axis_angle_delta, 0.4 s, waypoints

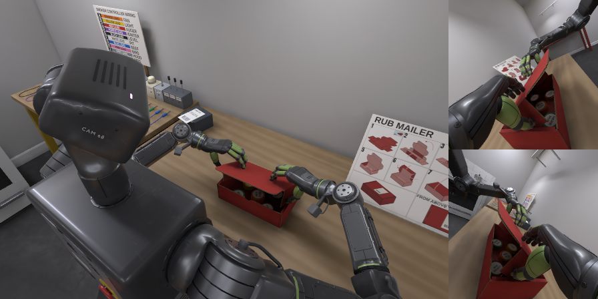R 468 -109 125, 2 56 -83, 28 79 54, 68, tips 15 5 125, 21 88 126, 4 88 125, -13 89 122, -27 91 109. L 462 74 125, 6 -56 -83, -34 77 -54, 65, tips 15 -7 125, 21 -87 126, 4 -87 125, -13 -83 122, -28 -85 110. Base. Camera -102 -349 797, 60 49 -64, 59 -80 -6

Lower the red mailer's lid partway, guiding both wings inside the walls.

right position: 1.4 -4.4 3.3; rotation: 0.13 0.54 -0.83 6.3; gripper: 9.6; thumb: 0.1 -1.8 -0.2; index: 0.0 1.9 -0.1; middle: 0.0 1.8 0.0; ring: 0.0 1.6 0.0; little: -0.1 1.3 -0.6
left position: 1.6 4.5 3.2; rotation: -0.16 0.48 0.87 5.1; gripper: 7.7; thumb: 0.0 0.7 0.0; index: 0.0 -0.6 0.0; middle: 0.0 -0.7 0.0; ring: 0.0 -0.8 0.0; little: 0.1 -0.4 -0.1
base: 0.0 0.0 0.0
